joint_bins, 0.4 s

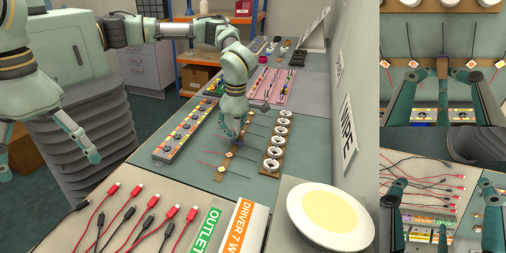R joints 100 34 -79 112 -122 128 125, 433 -132 224, 0 0 -100, 0 100 0, 142, tips 0 -82 147, 71 41 147, -71 41 147. L joints 84 55 -91 99 -126 102 -28, 497 326 42, 0 0 -100, 76 -65 0, 10, tips 0 16 146, 14 -10 146, -6 -2 142. Torso joints 309. Base. Camera 837 -156 470, -62 55 -56, 69 72 -6

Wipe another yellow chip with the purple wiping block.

128 128 128 128 128 128 128 255 128 128 128 128 128 128 128 128 128 127 130 128 133 127 128 132 0 128 131 130 131 125 132 125 126 130 128 128 128 128
